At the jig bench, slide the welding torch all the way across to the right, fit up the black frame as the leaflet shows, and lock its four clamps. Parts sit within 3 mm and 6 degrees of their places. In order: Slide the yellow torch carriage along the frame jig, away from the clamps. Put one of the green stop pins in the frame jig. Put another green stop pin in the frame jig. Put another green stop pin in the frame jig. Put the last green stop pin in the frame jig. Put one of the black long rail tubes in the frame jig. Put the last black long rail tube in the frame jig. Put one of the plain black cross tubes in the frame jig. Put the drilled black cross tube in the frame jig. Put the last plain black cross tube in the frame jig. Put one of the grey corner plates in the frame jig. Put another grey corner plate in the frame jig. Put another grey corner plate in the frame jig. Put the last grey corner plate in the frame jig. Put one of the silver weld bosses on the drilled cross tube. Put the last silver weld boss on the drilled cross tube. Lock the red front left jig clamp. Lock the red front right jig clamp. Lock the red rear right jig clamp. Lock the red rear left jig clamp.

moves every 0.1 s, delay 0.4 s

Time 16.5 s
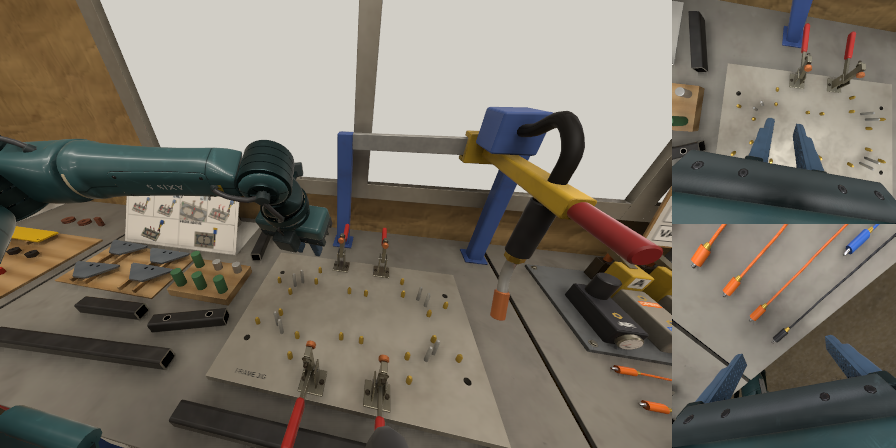C533 R633602246501600500575500434110e618554173 L487574343513589544596500471030e408523309

L446521509499490501500
L447521509499490500503
L447521509499490500500
L448520509500490501500
L455518508500491501500
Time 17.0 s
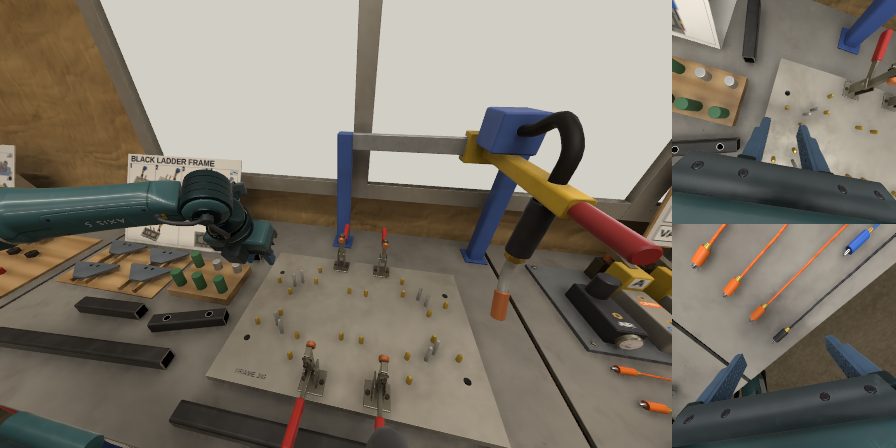C533 R633602246501600500576500434110e618554173 L459586348505590543599500489037e389534295

L466513506499493500500
L481507503
hold
L499500500
hold
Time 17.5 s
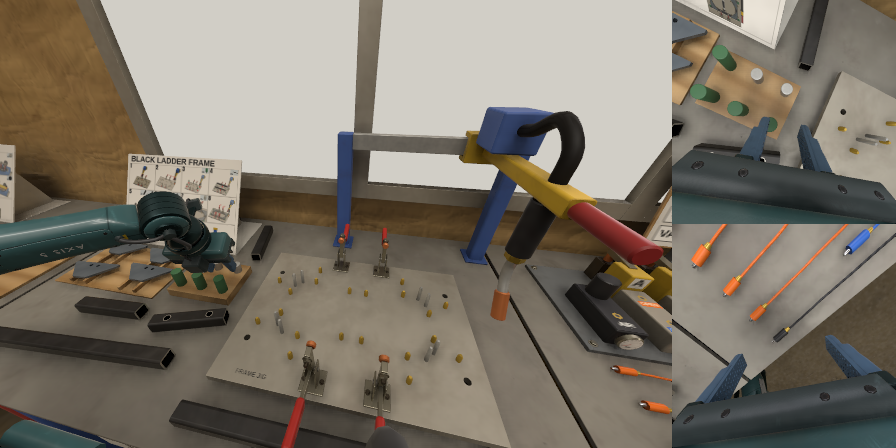C533 R633602246501600500576499434110e618554173 L435595352498590543600500504040e378541280

hold
L500509501
L500517502
L500522501e503499503
L500520501
L501517500501500500500
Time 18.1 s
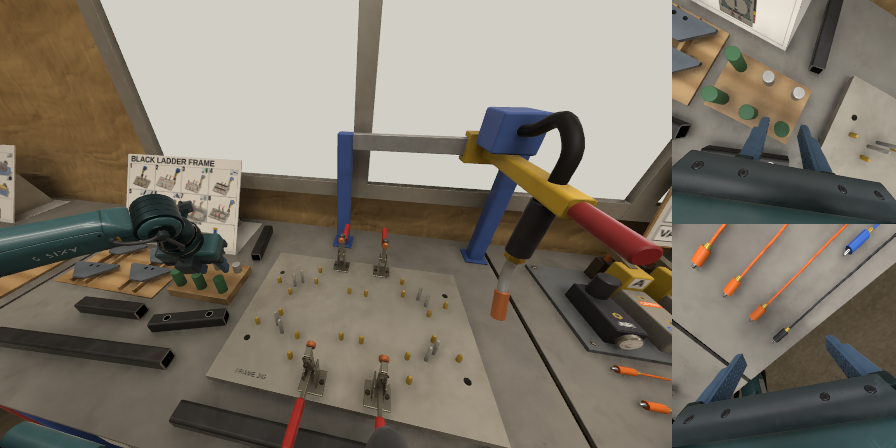C533 R633602246501600500576499434110e618554173 L430597352497591542600500507040e377542278

L500516499500500500473
L500511499500500500500
hold
hold
L500500500
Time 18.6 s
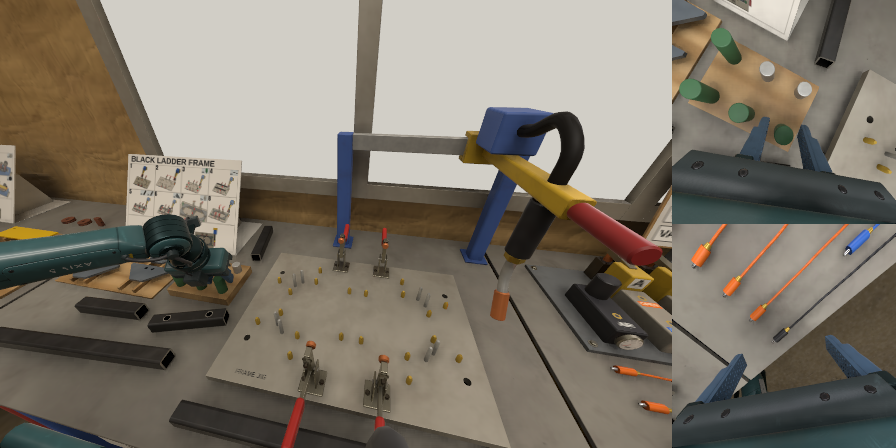C533 R633602246501600500576499434110e618554173 L430607353497591542600500507040e378543279

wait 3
L500483500
L503466500
L514456500500503500500
L528458500500506500500
L543472499500508500500
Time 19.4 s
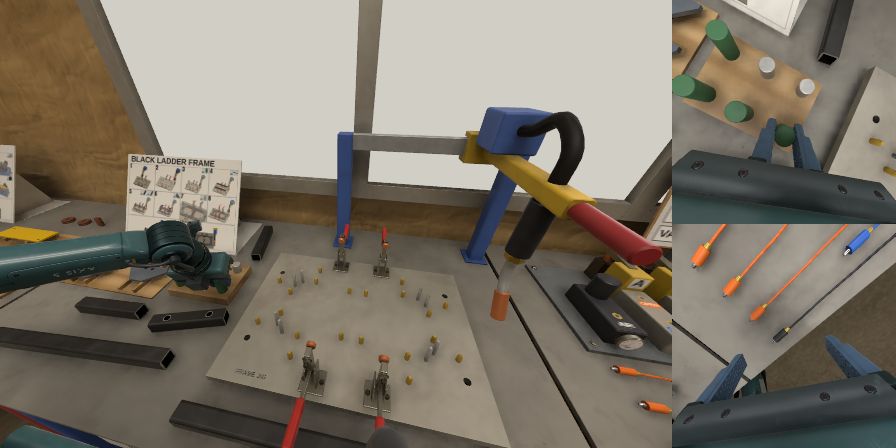C533 R633602246501600500576499434110e618554173 L430609353497591542600500507023e378543280

L554487498500510500500e521486533
L558497497500512500500
L559498498500512500500
L559499498500511500500
L558500498500511500500
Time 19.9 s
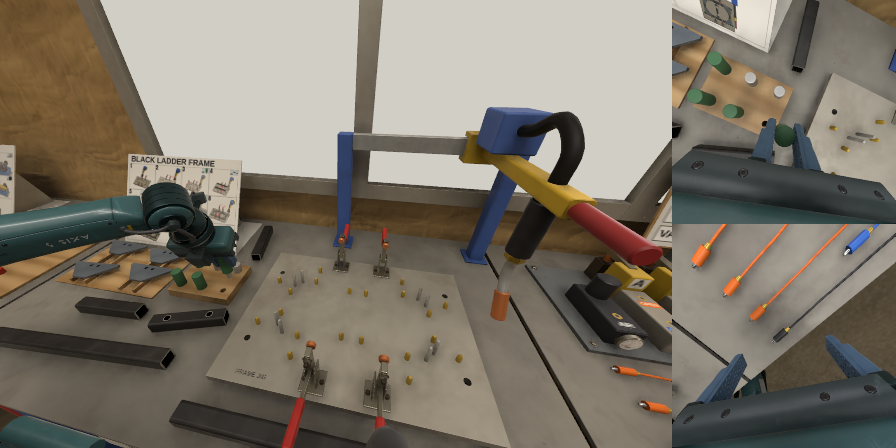C533 R633602246501600500575499434110e618554173 L440591353500591542600500501023e381539284

L559499497500512499500e537491531
L559499497500512499500e539493529
L559499497501512499500e543494527
L558500497500512500500e546497525
L558499498500512500500e545497521
